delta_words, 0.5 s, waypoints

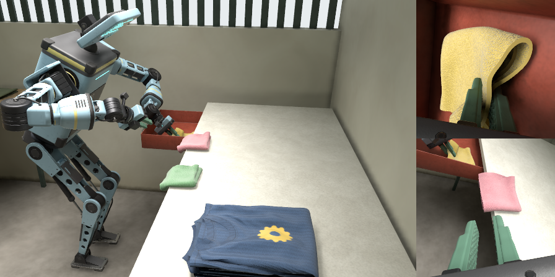R -253 562 1387, 47 54 70, 81 -58 -9, 20. L -172 827 1840, 71 70 -11, -69 72 11, 10. Base. Camera 1540, 0 41 91, 100 0 0

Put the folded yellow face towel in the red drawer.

R left 1 tipright 1 L right 50 down 2 tipnear 1 tipright 6 close 9 B500500500
